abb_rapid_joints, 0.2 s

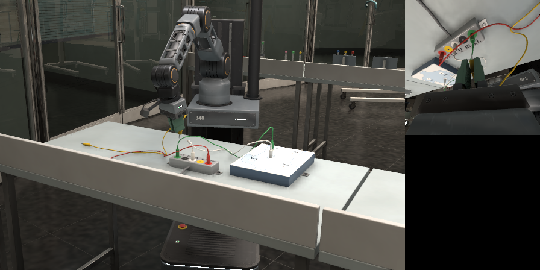R joints 12 43 82 8 68 -152, 546 -81 147, -19 18 -96, -70 -71 1, 10. Torso joints 544. Base. Camera 2110 188 598, -95 -11 -29, -12 99 1
MoveAbsJ [12.5,43.1,82.2,8.4,68.3,-151.6], vmax, fine, tool0;
g_MoveTo 10.3;
Set_torso [544.2];
Set_base [0.0,0.0,0.0];

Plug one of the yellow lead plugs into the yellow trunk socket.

MoveAbsJ [8.1,52.1,67.7,11.8,81.4,-153.8], vmax, fine, tool0;
g_MoveTo 0.0;
